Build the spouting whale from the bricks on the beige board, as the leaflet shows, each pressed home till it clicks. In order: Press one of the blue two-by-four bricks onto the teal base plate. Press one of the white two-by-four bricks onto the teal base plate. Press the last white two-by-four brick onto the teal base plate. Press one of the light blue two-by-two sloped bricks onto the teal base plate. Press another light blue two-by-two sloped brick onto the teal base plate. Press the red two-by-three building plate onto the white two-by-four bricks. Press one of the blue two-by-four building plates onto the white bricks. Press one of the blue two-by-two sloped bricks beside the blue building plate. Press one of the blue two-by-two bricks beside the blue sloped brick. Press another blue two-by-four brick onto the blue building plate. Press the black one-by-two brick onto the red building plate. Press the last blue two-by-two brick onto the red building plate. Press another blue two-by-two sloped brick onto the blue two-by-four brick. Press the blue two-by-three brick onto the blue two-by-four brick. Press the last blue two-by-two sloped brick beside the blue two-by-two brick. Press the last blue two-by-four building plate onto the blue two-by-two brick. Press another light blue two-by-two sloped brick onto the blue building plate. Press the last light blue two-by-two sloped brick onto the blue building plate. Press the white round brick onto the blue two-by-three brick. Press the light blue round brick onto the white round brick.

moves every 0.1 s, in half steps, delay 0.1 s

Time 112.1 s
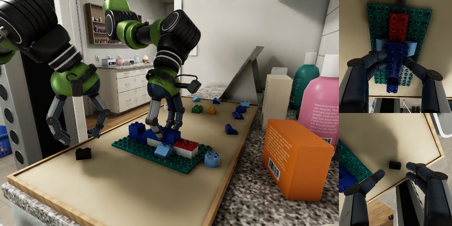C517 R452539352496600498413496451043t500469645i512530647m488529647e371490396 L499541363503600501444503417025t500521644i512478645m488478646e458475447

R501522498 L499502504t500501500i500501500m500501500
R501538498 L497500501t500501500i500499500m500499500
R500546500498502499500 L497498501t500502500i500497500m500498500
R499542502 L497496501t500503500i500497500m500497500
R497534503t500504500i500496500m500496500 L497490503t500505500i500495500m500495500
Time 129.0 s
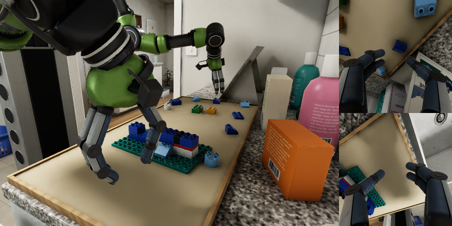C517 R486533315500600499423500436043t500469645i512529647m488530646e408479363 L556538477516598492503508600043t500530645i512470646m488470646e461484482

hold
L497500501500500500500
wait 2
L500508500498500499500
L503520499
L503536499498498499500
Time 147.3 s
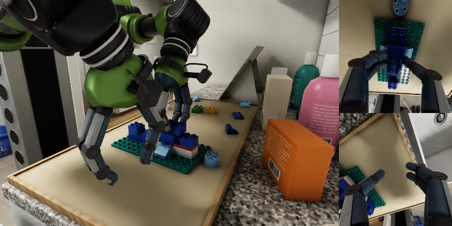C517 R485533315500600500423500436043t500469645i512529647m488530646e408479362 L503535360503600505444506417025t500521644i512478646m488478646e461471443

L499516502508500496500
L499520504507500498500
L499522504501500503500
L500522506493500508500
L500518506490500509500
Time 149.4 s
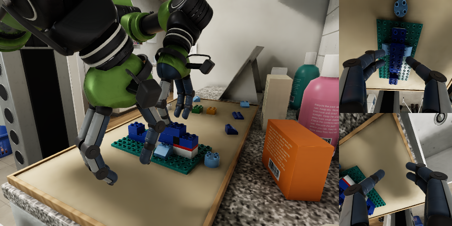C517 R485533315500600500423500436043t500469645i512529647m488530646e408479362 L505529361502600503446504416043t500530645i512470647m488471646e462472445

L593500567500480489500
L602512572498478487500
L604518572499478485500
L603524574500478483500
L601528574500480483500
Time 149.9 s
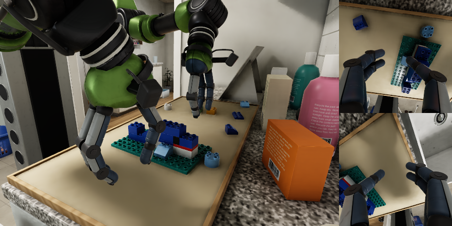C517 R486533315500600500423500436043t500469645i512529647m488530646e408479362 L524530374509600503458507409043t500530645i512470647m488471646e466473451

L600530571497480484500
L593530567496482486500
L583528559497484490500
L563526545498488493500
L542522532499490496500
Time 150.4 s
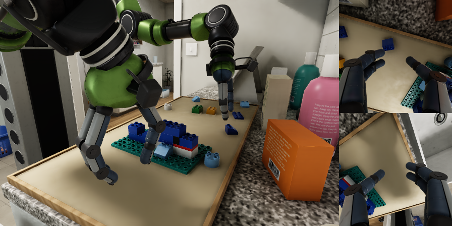C517 R486533315500600500423500436043t500469645i512529647m488530646e408479363 L543536387517598504471509405043t500530645i512470647m488471646e471473456

L521516518
hold
hold
hold
hold
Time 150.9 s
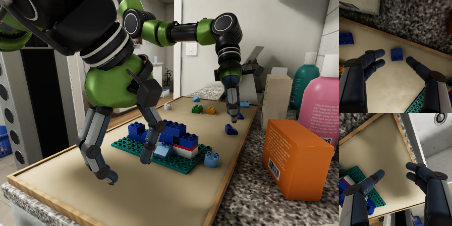C517 R485533315500600500423500436043t500469645i512529647m488530646e408479363 L548539390519598504474509404043t500530645i512470647m488471646e472473456

hold
hold
hold
L498498499
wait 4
L499508502498500499500
L499520502
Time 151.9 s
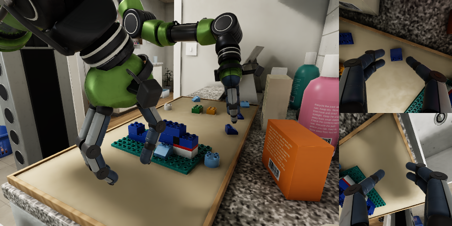C517 R486533315500600500423500436043t500469645i512529647m488530646e408479363 L548539390519598504474509404043t500530645i512470647m488471646e472472456

L499536504
L499544504498500499500
L499542504
L499534502t500496500i500505499m500503500
L497522501t500489500i500512499m500511500
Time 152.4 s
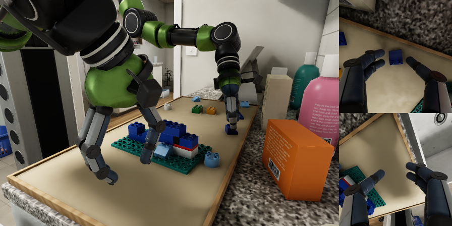C517 R486533315500600499423500436043t500469645i512529647m488530646e408479363 L548546390519598503474508404043t500530645i512470647m488471646e473472456

L497512501t500495499i500505499m500504500
Lt500499500i500502500
Lt500496500i500504500m500499500
Lt500497501i500504501
Lt500496500i500504500m500499500
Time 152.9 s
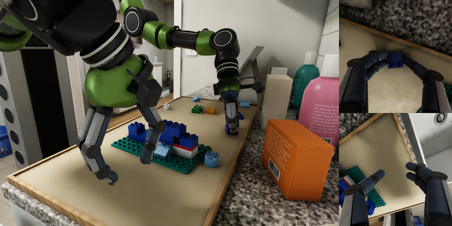C517 R485533315500600499423500436043t500469645i512529647m488530646e408479363 L548548390519598503474508404028t500522645i512479646m488476646e474471455

Lt500495498i500503499m500504499
Lt500487495i500509497m500512497
Lt500480491i500514494m500519494
L499496504i500513495m500520494
L499480504i500509497m500523493
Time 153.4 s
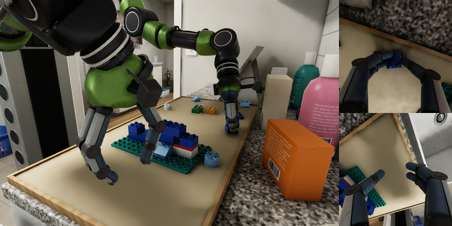C517 R486533315500600500423500436043t500469645i512529647m488530646e408479363 L548548390519598503474508404016t500516643i512491642m488475647e474471455

L496464501t500486494i500504499m500525492
L485446488500506500500t500487496i500500501m500524492
L471438475500512500500t500488496i500498501m500520494
L452440456500520500500t500489496m500518494
L438446442500526500500t500491497i500497502m500517495
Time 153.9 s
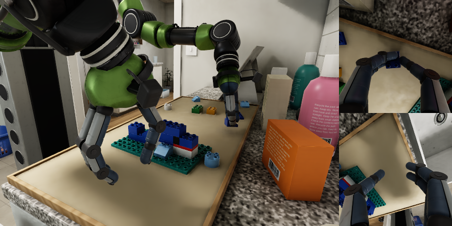C517 R486533315500600499423500436043t500469645i512529647m488530646e408479363 L545540387519598502471508405014t500515643i512495642m488474647e471473456

L430456433502530501500t500493498i500496502m500516496
L429462431500534500500
L429468431500536500500t500494498m500515496
L428472432501536498500t500495498i500498500m500514496
L428474432501536498500t500496499i500498501
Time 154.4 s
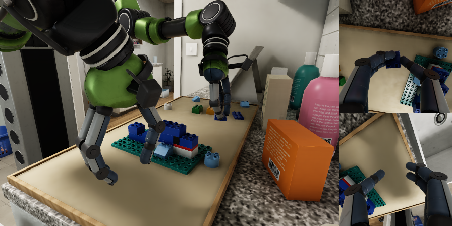C517 R485533315500600500423500436043t500469645i512529647m488530646e408479363 L532532374520598499451509413017t500517644i512491643m488474647e467472450

L427478430501536498500m500515496
L425482429501536498500t500494498i500499500
L427488430501534498500
L433498436501528498500
L444510449500522500500
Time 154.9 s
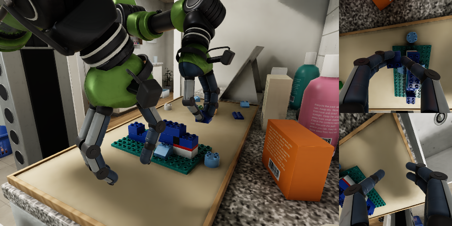C517 R485533315500600500423500436043t500469645i512529647m488530646e408479363 L518529359521598495431511428018t500518645i512490644m488476647e464469442

L463522468500514500500
L480526485t500491497i500501500m500514495
L492522497
hold
hold
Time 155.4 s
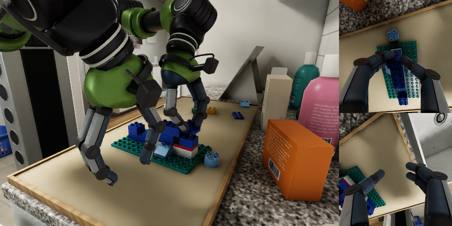C517 R485533315500600500423500436043t500469645i512529647m488530646e408479363 L512533353520598493426511434018t500518645i512490644m488476646e464467439

L499500504
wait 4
L501498504
hold
hold
L497500503502504501500
L494502504504504501500
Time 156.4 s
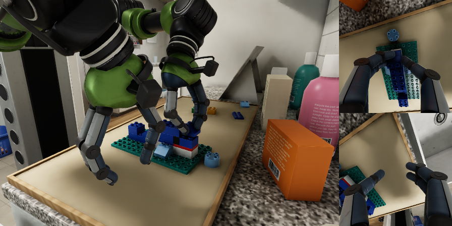C517 R485533315500600500423500436043t500469645i512529647m488530646e408479363 L512534353520598493426511434018t500518645i512490644m488476646e464467439

L494504504504504501500
L494502504
L496502505502502501500
hold
L497502503
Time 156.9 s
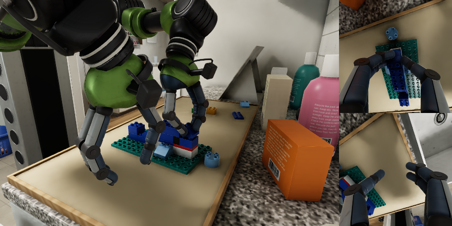C517 R485533315500600500423500436043t500469645i512529647m488530646e408479363 L511535353519598495424512436018t500518645i512490644m488476646e464466438

L499504504
L499508502
L499510504t500492498m500515496
L499514504
L499518504t500492498i500502500m500517495
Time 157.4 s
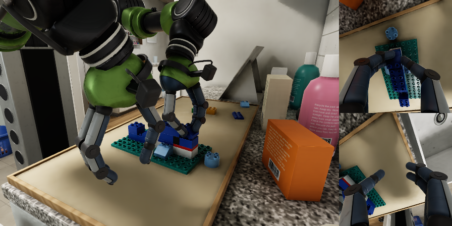C517 R485533315500600499423500436043t500469645i512529647m488530646e408479363 L511535353520598495424512436017t500517644i512490644m488476646e465466438

L499520504
L499522504i500501500m500515496
Lt500490496m500513497
hold
hold
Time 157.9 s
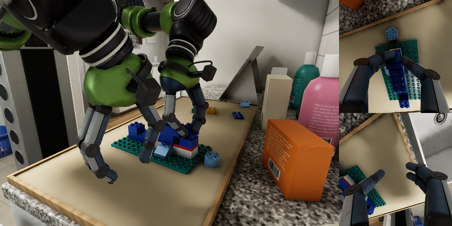C517 R485533315500600499423500436043t500469645i512529647m488530646e408479362 L512536353520598495424512436017t500516644i512490643m488475646e465465437

Lt500488496i500503500m500516497
Lt500487495i500504499m500517496
Lm500518495
L497512508499500497500
L497514508498500493500t500488496m500517496
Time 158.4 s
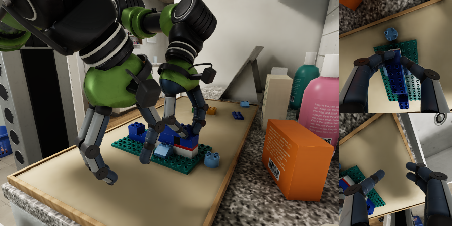C517 R485533315500600499423500436043t500469645i512529647m488530646e408479362 L511536353520598495424512436016t500516643i512490643m488475647e465466437

L495516507498500489500
L495518509498500489500
L495518509498500489500
hold
hold
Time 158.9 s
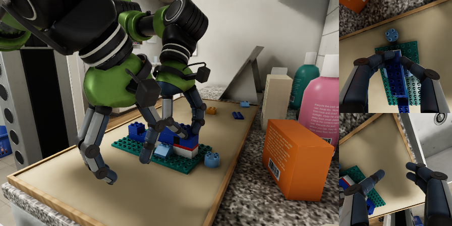C517 R485533315500600500423500436043t500469645i512529647m488530646e408479362 L511537353528596493426517435016t500515643i512490643m488474647e461469440

Lt500490496i500503499
Lt500490497
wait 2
L500508506t500495498i500502499m500509498
L500500506500500500500t500500499i500501500m500501500
L501498504t500501500i500498500m500499500
L501496504t500502500i500497500m500498500
Lt500503500i500495500m500496500
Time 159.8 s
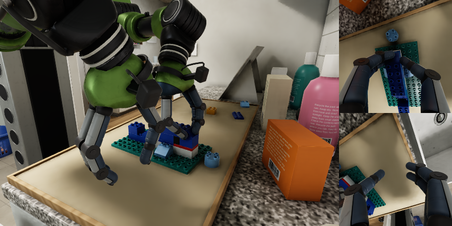C517 R486534315500600500423500436043t500469645i512529647m488530646e408479362 L511537353529596493426518435019t500517643i512489643m488472647e461470440

L498490506t500510501i500487502m500493500
L498480506t500512502i500486503
L499464504i500488503m500499500
L504446508500502506500i500492501m500503499
L510436514504502514500
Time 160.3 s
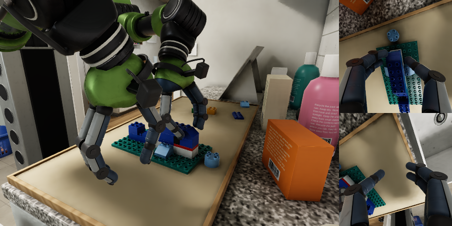C517 R485533315500600500423500436043t500469645i512529647m488530646e408479363 L511533353529596493426517435042t500529645i512474646m488467647e460470441

L517444523505502521500
L523460531506500525500t500501500i500499500m500501500
L524480534508500526500
L524492534506500525500
L524502534506500525500
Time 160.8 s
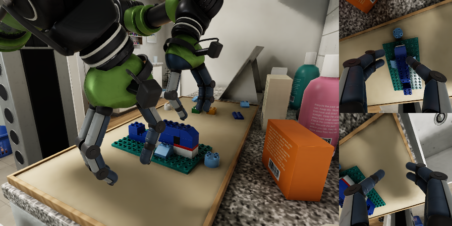C517 R486533315500600500423500436043t500469645i512529647m488530646e408479363 L515525358514599496423509436043t500531645i512471646m488470646e467466440

L522508533507500524500
L520512528506498519500
L512514521
L506512513502500507500
hold
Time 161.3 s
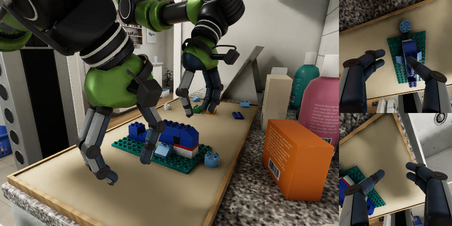C517 R486533315500600500423500436043t500469645i512529647m488530646e408479363 L518527363501600499423500436043t500531645i512471646m488470646e474462439

hold
L499498504
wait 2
Lt500502501i500497501m500498501
Lt500513503i500487503m500488503
Lt500525503i500471503m500477503
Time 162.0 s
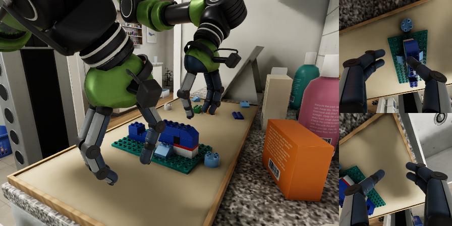C517 R485533315500600500423500436043t500469645i512529647m488530646e408479363 L519528363500600500423500436046t500532646i512469647m488468647e474461439

Lt500533501i500467501m500464500
Lt500529498i500469497m500468497
hold
Lt500511498
Lt500505498
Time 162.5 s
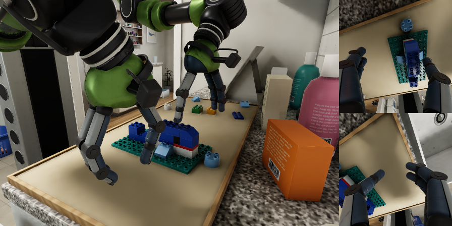C517 R485533315500600500423500436043t500469645i512529647m488530646e408479363 L519528363500600500423500436126t500571647i512428647m488428647e474461439

hold
L503500510499504497500t500492499i500508500m500508500
L510502520495510496500t500488500i500512500m500512500
L521504537491528488500t500488500i500511500m500511500
L530508553484548480500t500489500i500511500m500511500
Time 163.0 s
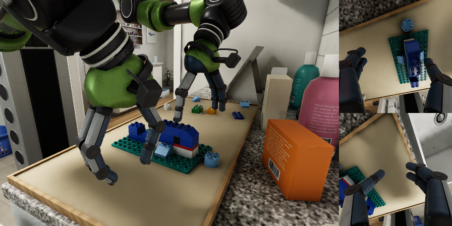C517 R485533315500600500423500436043t500469645i512529647m488530646e408479363 L519528364501600498421500439111t500565646i512437647m488437647e474462440

L537510564482572468500t500489500i500511500m500511500
L541512570482592460500t500489500i500511500m500511500
L541512571487604453500t500489500i500511500m500511500
L539512569494612449500t500489496i500511496m500511496
L536510566504616446500t500489491i500511491m500511491
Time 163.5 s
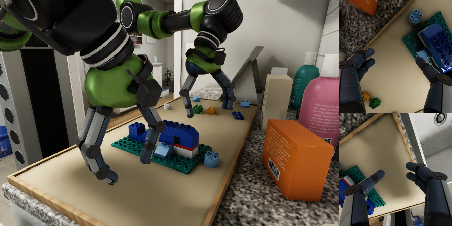C517 R485533315500600500423500436043t500469645i512529647m488530646e408479363 L528530377520596481402518488078t500548646i512453647m488453647e470471450

L536510561512618447500t500487485i500513485m500513485
L536510559520618448500t500488488i500511488m500511488
L536510559530618451500t500489493i500510493m500511493
L537510557537618454500t500490497i500510497m500510497
L537508557544618458500t500491499i500511499m500511499
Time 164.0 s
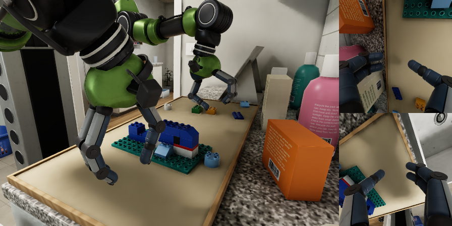C517 R485533315500600500423500436043t500469645i512529647m488530646e408479362 L536533388532589468436545562040t500529630i512472631m488472631e465476455

L538508556547618463500i500506499m500505499
L540508556551618469500t500495500i500505500m500505500
L541508559553620476500t500498499i500501500m500501500
L542508557555620481500t500493496i500505498m500505498
L543508558553620487500t500497499i500502500m500501500
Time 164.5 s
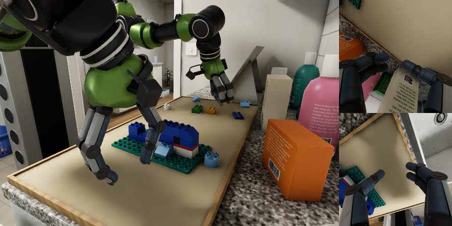C517 R485533315500600500423500436043t500469645i512529647m488530646e408479362 L543535400526592473515524596023t500521629i512480631m488480630e462478458

L543510558551620493500t500495498i500504499m500504499
L545510560549620498500t500500501i500501500m500501500
L548508563545620503500t500502502i500499501m500500501
L548510568538618507500
L553510574532614511500m500499501
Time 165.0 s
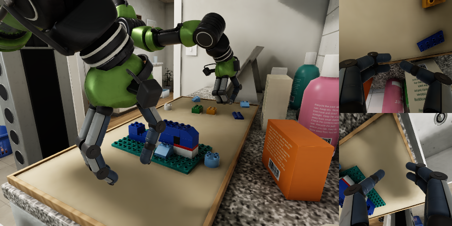C517 R485533315500600500423500436043t500469645i512529647m488530646e408479362 L552537412511599490583496555017t500518629i512483630m488483630e463479462

L553512574524602510500
L551510571516586508500
L542508561509564505500
L533506550506542502500
L520502533502524501500
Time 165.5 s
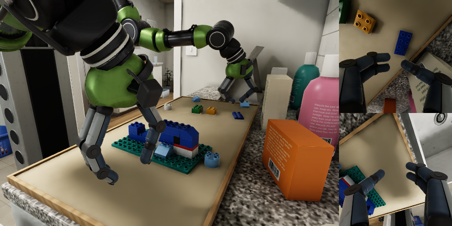C517 R486533315500600499423500436043t500469645i512529647m488530646e408479362 L561540425501600500600499495019t500519629i512482631m488483631e468479468

L510500519
hold
hold
hold
hold
hold
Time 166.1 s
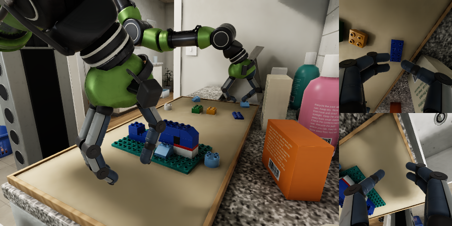C517 R486533315500600499423500436043t500469645i512529647m488530646e408479362 L564540428501600501599499488019t500519629i512482631m488483631e468479469

hold
L496500499
hold
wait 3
L499512502
L500526500497500501500
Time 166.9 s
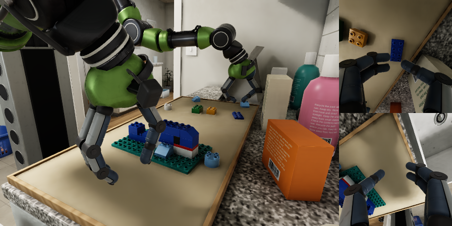C517 R486533315500600499423500436043t500469645i512529647m488530646e408479362 L563540428501600501599499488019t500519629i512482631m488483631e468479469

L500546500
L498558499
L497556501
L497544501500498500500
L497526501
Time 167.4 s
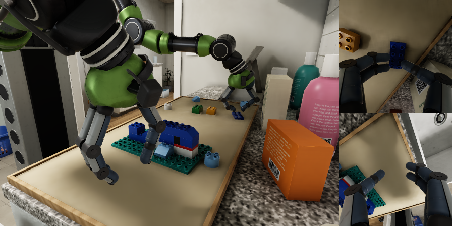C517 R486533315500600499423500436043t500469645i512529647m488530646e408479363 L564551428500600500599500488019t500519629i512482631m488483631e470478468

L497512501
hold
L497500501t500496500i500504500m500504500
L497502501t500495500i500505500m500505500
Lt500495500i500505500m500505500
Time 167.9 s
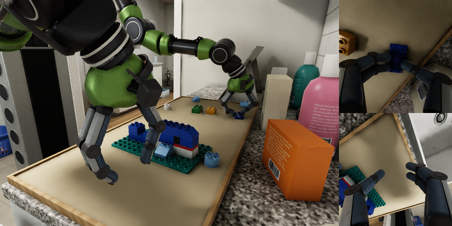C517 R485533315500600499423500436043t500469645i512529647m488530646e408479363 L563552428500600500599500489015t500516629i512484631m488484631e470478468

Lt500499500i500501500m500501500
L499504502t500496497i500503498m500504498
Lt500492495i500506496m500507496
L499502502t500489493i500508495m500509495
L497496501
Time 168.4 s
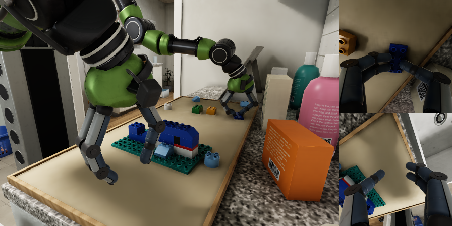C517 R485533315500600499423500436043t500469645i512529647m488530646e408479362 L564552428500600500599500489014t500516629i512485631m488484631e470478468

L497490501
L497482501i500508496
L497472501
L497470503
L497470503
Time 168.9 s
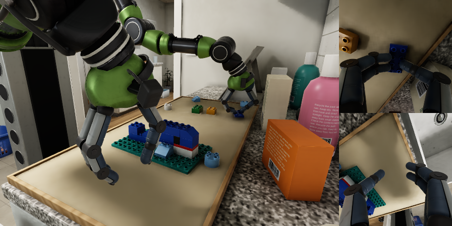C517 R486533315500600499423500436043t500469645i512529647m488530646e408479363 L564549428500600500599500489014t500516629i512485631m488484631e469478468

L499480504
L499488502
hold
hold
hold
L489486496500502500500
